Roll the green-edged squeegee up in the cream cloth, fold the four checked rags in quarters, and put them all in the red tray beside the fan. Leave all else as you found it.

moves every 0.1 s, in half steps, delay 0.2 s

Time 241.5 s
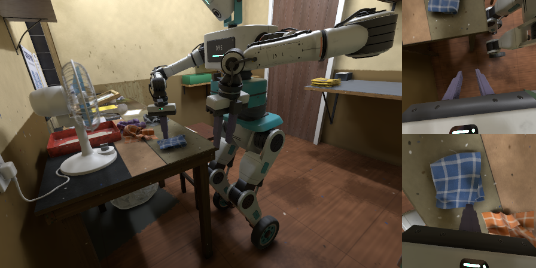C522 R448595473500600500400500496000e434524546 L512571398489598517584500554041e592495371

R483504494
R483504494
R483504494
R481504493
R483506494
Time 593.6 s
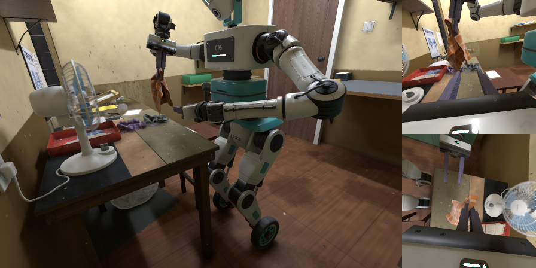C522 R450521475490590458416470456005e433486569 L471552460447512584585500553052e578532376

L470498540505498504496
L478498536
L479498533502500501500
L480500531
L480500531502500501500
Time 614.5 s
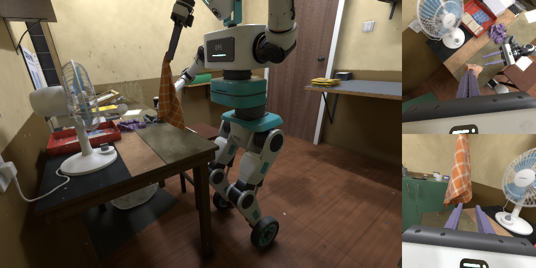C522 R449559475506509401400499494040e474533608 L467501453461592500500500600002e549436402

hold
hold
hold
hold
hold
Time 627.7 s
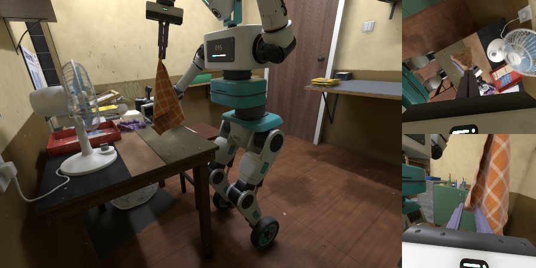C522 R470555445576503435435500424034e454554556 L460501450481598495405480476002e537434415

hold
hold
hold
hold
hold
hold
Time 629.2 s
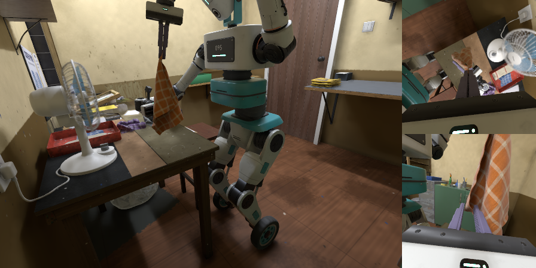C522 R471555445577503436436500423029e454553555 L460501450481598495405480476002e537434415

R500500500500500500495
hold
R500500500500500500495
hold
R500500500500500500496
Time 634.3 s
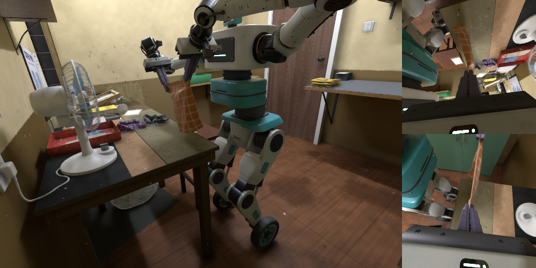C522 R457538491536584458418507443002e442514586 L483521448469570565411501455002e572470372

R520484531525498501500 L533518515507516503500
R518486530525498501500 L532518512506516502500
R515488527520496499500e488480476 L527514508504512501500
R509492521515498499500e492480488 L519510505502508501500
R504496512e497486497 L513506500
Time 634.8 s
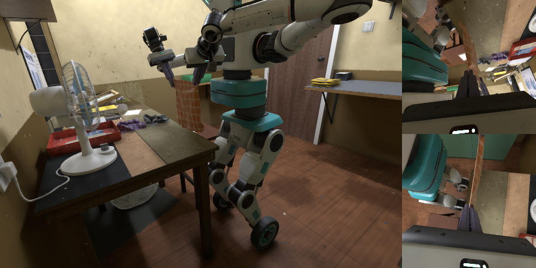C522 R463534499535591480419519444002e437510578 L492526453475563574405501468002e576477370

hold
hold
R496500505
hold
hold
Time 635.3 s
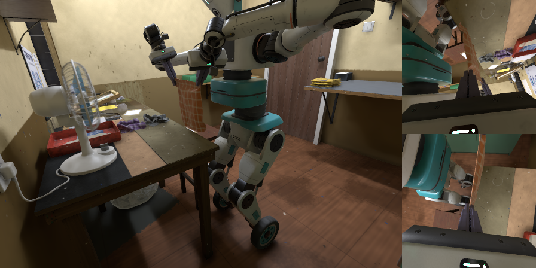C522 R465533501536592486420523445002e435507576 L494527454477561576404500471002e577479370

hold
hold
hold
hold
hold
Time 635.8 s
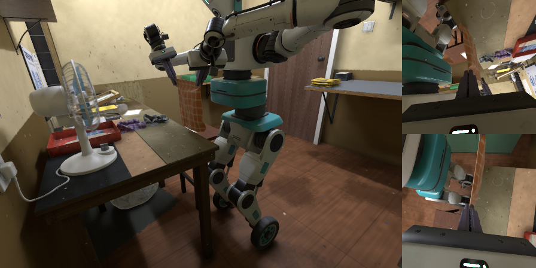C522 R465532501536592486420523445002e435507576 L494527454477561576404500471002e577479370

hold
hold
hold
hold
hold
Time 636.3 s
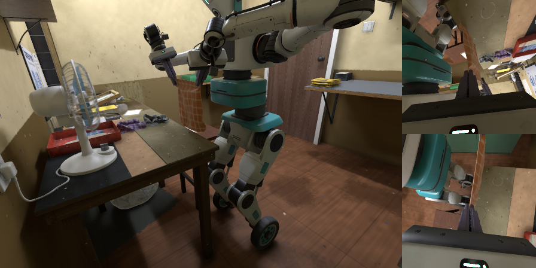C522 R465532501536592486420523445002e435507576 L494527454477561576404500471002e577479370

hold
hold
hold
hold
hold
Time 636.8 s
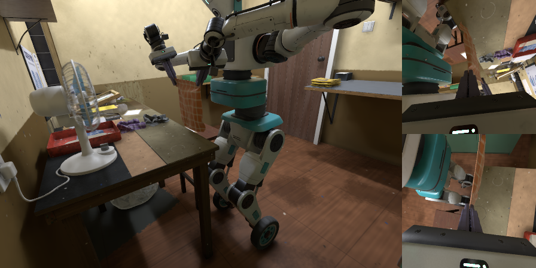C522 R465532501536592486420523445002e435507576 L494527454477561576404500471002e577479370

hold
hold
hold
hold
hold
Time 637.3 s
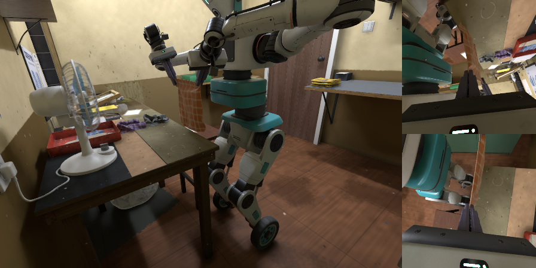C522 R465532501536592486420523445002e435507576 L494527454477561576404500471002e577479370

hold
hold
hold
hold
hold
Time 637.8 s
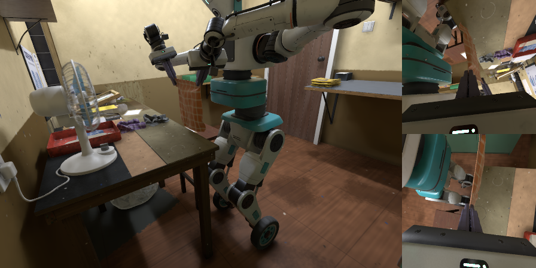C522 R465532501536592486420523445002e435507576 L494527454477561576404500471002e577479370

hold
hold
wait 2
R501500503 L504502495
R506500500e500488500 L508502497497502497500
R516500504503498497500e499482502 L516504502497506497500
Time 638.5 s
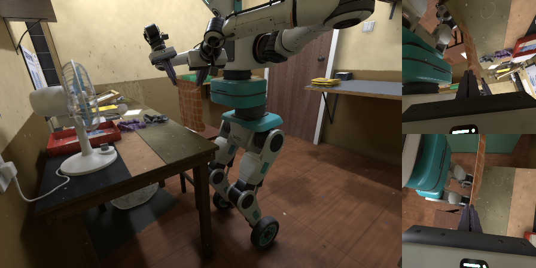C522 R465533501536592486420523445002e435507576 L494527455477561576404500471002e577479370

R526502510506498496500e499488502 L526504510499510497500
R536504518508498495500 L536506518500514496500
R543504527511498493500 L545508523498518495500
R546506530514496492500 L547508528498520495500
R544506530514496490500 L547508528500520496500e489494500
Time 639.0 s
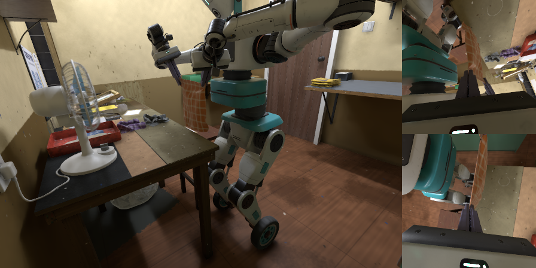C522 R472533503538592491421528445002e435504576 L500528458484562577402502479002e577479370

R536504524512498492500 L539506521500518496500e489492500
R526502516508498495500 L525504514499512497500e492496499
R514502508 L514502508e496498500
R506500502 Le500498500
R502500501
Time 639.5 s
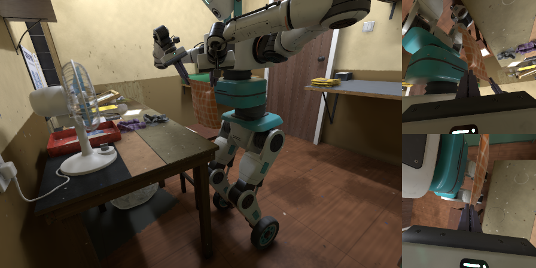C522 R481534509543590502424537447002e435504574 L510530464496562578400504492002e575479370

hold
hold
hold
hold
hold
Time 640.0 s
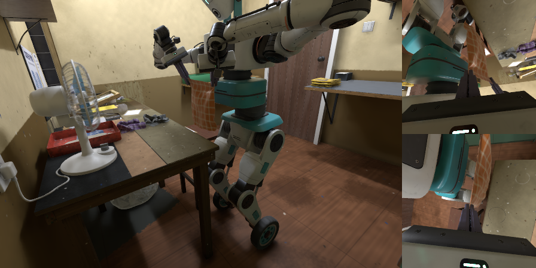C522 R481534510543590502424537447002e435504574 L510530464497562578400504492002e575479370

hold
hold
R500516500 L499516497
R498536499 L497536497
R496554499 L498554495
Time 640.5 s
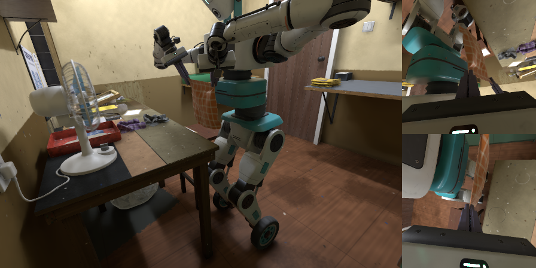C522 R481535509543590502424537447002e435504574 L510530464497562578400504492002e575479370

R495564496 L496564494
R490568492 L490568492499496497500e482530496
R484568492500500500500 L483568487498492493500e481530495
R481566488502500501500 L479566483497488490500
R478564485504498501500 L475566482495484490500
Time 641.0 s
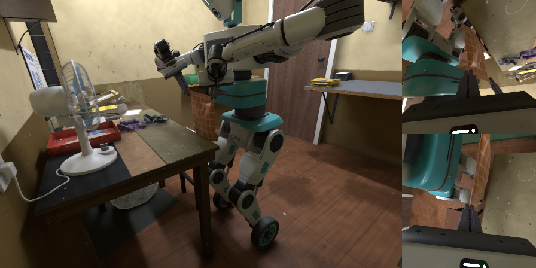C522 R479550508543590502424538447002e437511577 L508545463496561579401506491002e572485369

R476562484 L474568479496482488500
R474562484502500501500 L472566479498482489500e484530498
R468556482502500501500 L465560474497480490500e485526499
R460550474 L456552469495480490500e478520500
R455544472501500503500 L453548467493482491500e471512502
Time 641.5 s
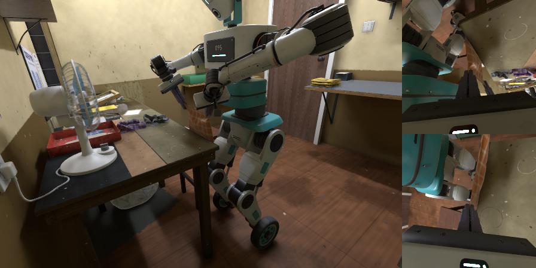C522 R473567505543590505424539448002e438518575 L501563458490563577404515476002e567492368

R451542471499500504500e495508474 L449546466493480491500e470506501
R451540471499500504500 L448542463495480492500e469504503
R450538468499500504500 L448542463495480492500
R448534468498500506500 L444536462496482494500
R444526466495500507500 L441528458495484496500
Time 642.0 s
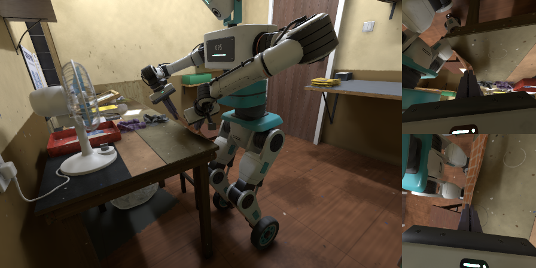C522 R461578497541591506424538448002e436521568 L488575450482566573411521459002e560496368

R443518464495500507500 L439520458494486498500
R441516463495502507500 L439516458496486499500
R439514464496502509500 L439516458496486499500
R439514464495500509500 L437516457496486500500e474506507
R439512462494500511500 L437512457497488501500
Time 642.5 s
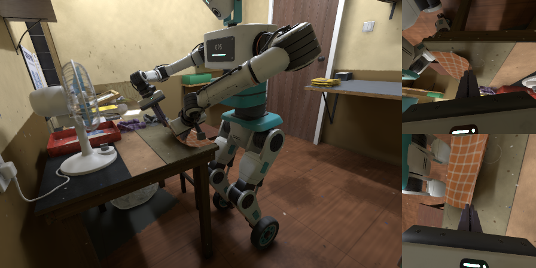C522 R446584487536593503422533447002e435523560 L472581440475568568419523447002e552499370

R439512462493502512500 L437510457497490501500e478522509
R439508464491502514500 L437506457497492501500
R439508464488502515500 L437506457497492503500
R438506461488502515500 L437504457495492502500
R439506464490500515500 L439504458495492502500
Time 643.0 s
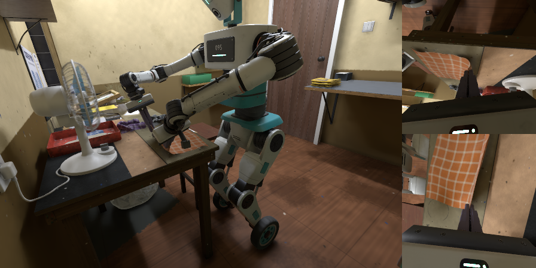C522 R430586477527596497418521446002e434523551 L455584429468569565423521440002e545505373

R450504473491500514500 L451504465
R467504481494502511500 L467502475497496501500
R480502490 L482500487
hold
hold
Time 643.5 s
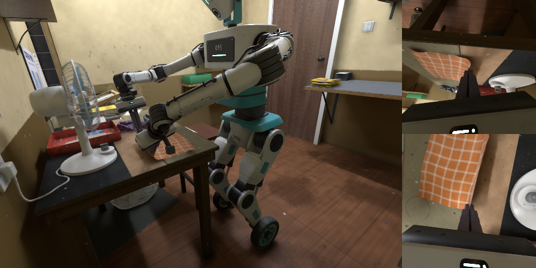C522 R418587470517598490416509446002e434522546 L443585422464569562426519436002e537508376

L500500496
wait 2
R506494507499502504500 L504490500497504503500
R515486512498504506500 L509478504495508507500
R523478517499506508500 L513464505494514511500
R529472519498508510500e497488537 L519460507491518512500
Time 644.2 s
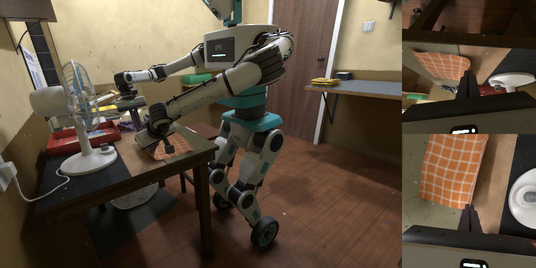C522 R419585470515598490415507447002e433522547 L443583422464569562424517437002e537508376

R535476522498512510500e499488542 L527468512491520514500
R540484524496512509500 L536478518491524514500
R542490524496512511500 L538482519492524514500
R540494524496512511500 L538488519492524514500
R533498519495508513500 L536494518492522516500
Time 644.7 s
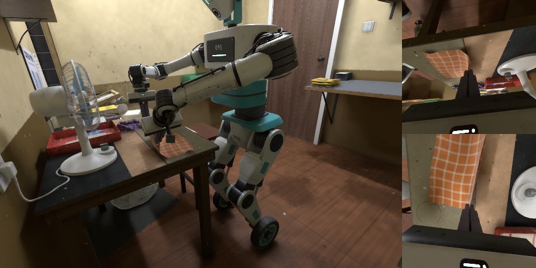C522 R428579475504599487411497455002e433520557 L451575426467569564413503452002e543504373

R529502515495502513500 L535502515489522517500
R527506512495500513500 L533506515489522517500
R525506512494500515500 L533506515491522518500
R523504513494502515500 L532504516491522518500
R525504514494502515500 L530504516491522518500
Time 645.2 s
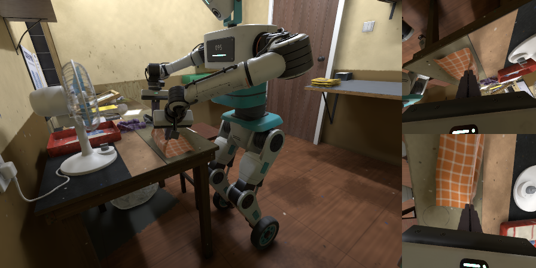C522 R436579479490598482410483460002e435520566 L460575431469570565405484471002e550504371

R524508511495500513500 L529510515491522518500e521500495
R522510510497500514500 L529514513491522518500
R520512510500502513500 L527514512491522518500
R520510510498502512500 L527516512491520518500
R520512510498500512500 L527516512490520520500
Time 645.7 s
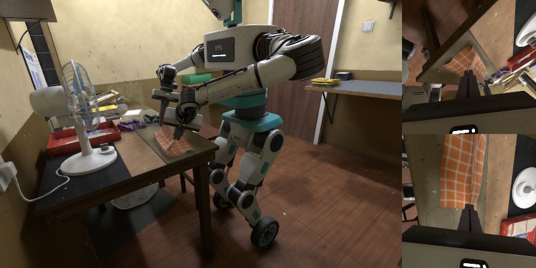C522 R443581483476594478413469462002e437523569 L469578434470570565406466493002e556505369

R520512510500502513500 L527516514491520518500
R519512507500502511500 L524516511491522518500
R514514508498500510500 L522518508491522518500
R512514507496500509500 L520518510492520521500
R514514508496500509500 L517518511493520519500
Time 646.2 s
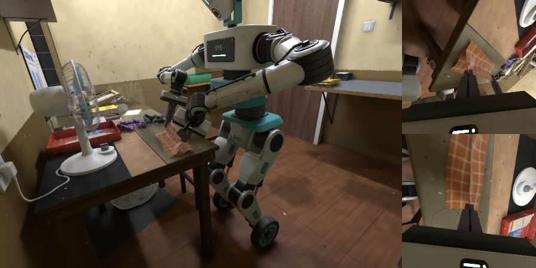C522 R448584485466591477416459464002e438527568 L476582438470570565415450515002e561508369

R511510504497500507500 L514514508492516514500
R507506503498500506500 L509510504494510511500
hold
L502500501499502502500
hold
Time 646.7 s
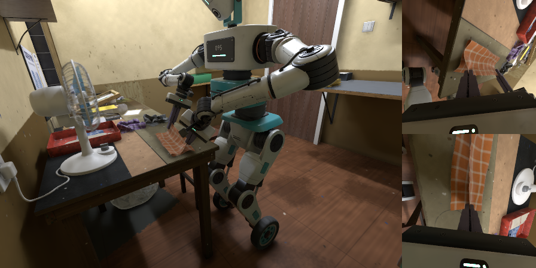C522 R451587486459588474419452465002e440531568 L479586440469570565426440529002e565511369

hold
R501506498499500502500 L500506500499508508500
R503512499499500504500 L500514500496516516500
R504516500499500504500 L500516500496518518500
R504516501499500504500 L499514502495516519500
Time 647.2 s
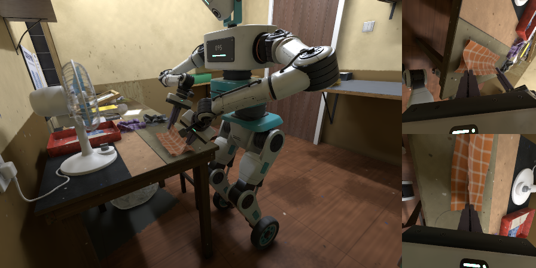C522 R451588486459587474420452465002e440531568 L480587440469569566430437533002e565512369

R502514501497500503500 L499514502497516520500
R503512499497500503500 L498512499497516518500
R503508499 L501508498498510512500
R500504500499500502500 L500502500499504504500
hold
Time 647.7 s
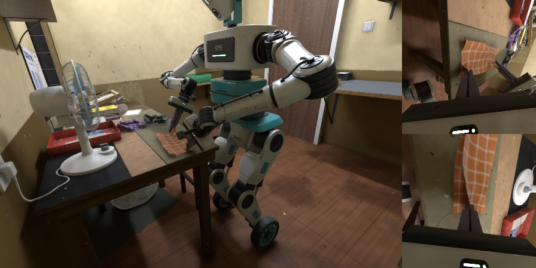C522 R452592486456586473421449466002e442534569 L479590440468566568448428545002e566517370

R500500500
hold
hold
hold
R500500500500500500512 L500500500500500500510
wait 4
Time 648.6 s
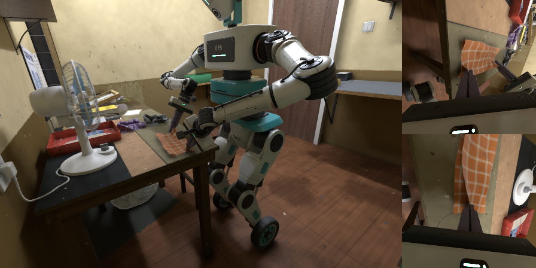C522 R452592486456585472421448466002e442534569 L479591440468566568448428546002e566517370

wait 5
L501500498
R504500501501500496500e495492496 L502500494e501492498
R509500505505500493500 L504500491
R514500508505500491500 L506500485
R518500509506500489500 L509500482
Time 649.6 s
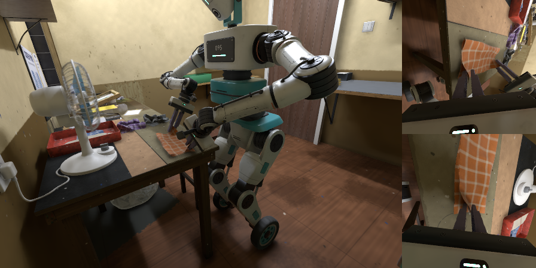C522 R452592486456586473421449466014e442534568 L480591439468566568448428546012e566516370

R518498509508500490500 L512500481
R518498509509500488500 L512498481
R522500510508500486500 L510496478
R524500511508502486500 L511496476
R525498512509500486500 L511498476
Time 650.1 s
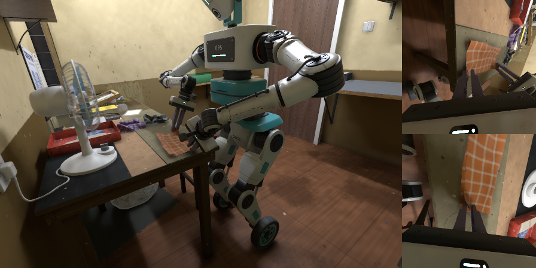C522 R457592489465591479417459463014e441533567 L482590435468566568448428546012e570515370

R524494509509502486500 L511494476
R519486505508510486500 L512482475493502502500
R513476499506518485500 L515472471488506504500
R510470495503522486500 L517466472486508503500
R509466493503526486500 L516464470485508505500
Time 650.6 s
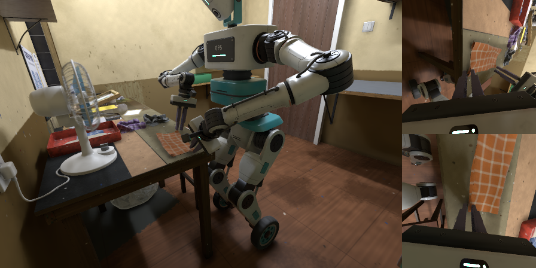C522 R463590491477596487411474464014e440533564 L485588428468567567449428547012e574513369

R509466493504526484500e485478473 L516464470485508505500
R509468493503524486500e481468476 L515466471486506503500
R507474494504520491500e484472481 L511472476489506502500
R503482497503514493500e492482488 L508480486491504501500
Re494488498 L505492493496502500500
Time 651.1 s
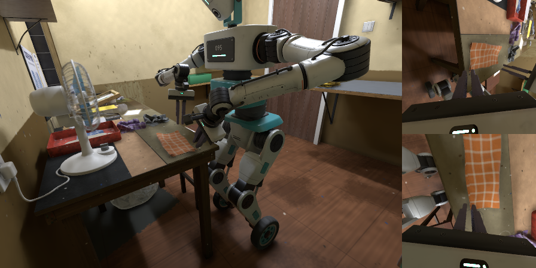C522 R466581489488599494402487485014e437529558 L490579420469574559455434560012e581507369

R500498500 L501498498
hold
hold
R501500498500500500532
R500500494501506498500
R498500489501514498500e495494490
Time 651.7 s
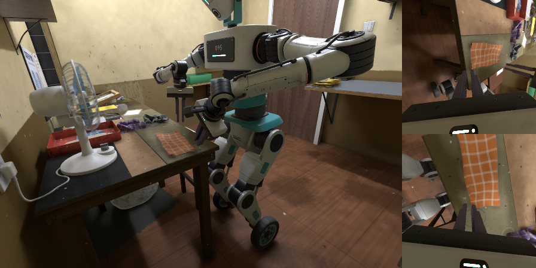C522 R466579489491599496401491491014e435526556 L491576417470577557457436564012e583505369

R494500483499522497500e494484483
R494498476500528496500e493486478
R495498474501530496500e493486474
R495498474501528496500e493482474
R495498474500528496500e496488477
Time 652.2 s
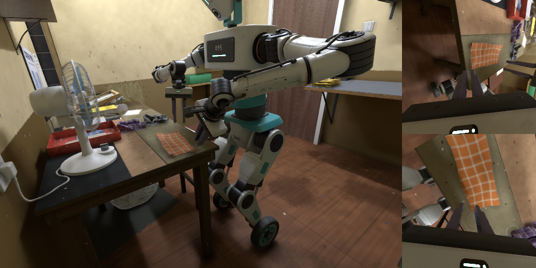C522 R465578485493600497400493507046e434524552 L491576418470577557457436564012e583505369

R494498476500530496500
R495498474501530496500
R495498474501528496500
R495500474500528496500
R494500476500530496500
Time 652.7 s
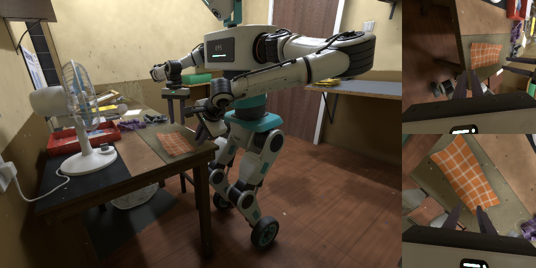C522 R464578478496600500406497534046e433522545 L491576418470577557457436564012e583505369

R495500474501530498500
R495502474501528498500
R496506477500528500500
R497510480500530500500
R497512480498530499500
